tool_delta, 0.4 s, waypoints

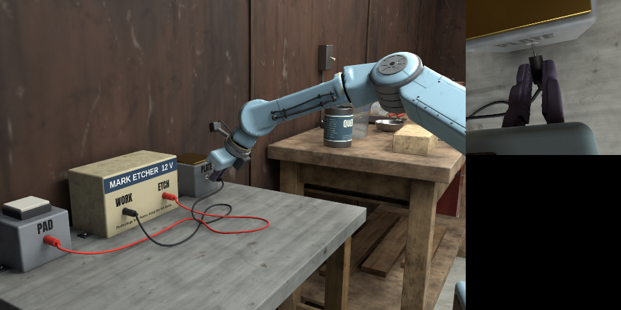R -41 318 1128, -50 81 32, 55 1 83, 12. Base. Camera 372, 0 23 97, 100 1 0

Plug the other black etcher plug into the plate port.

R512501510500500500488 B500500500
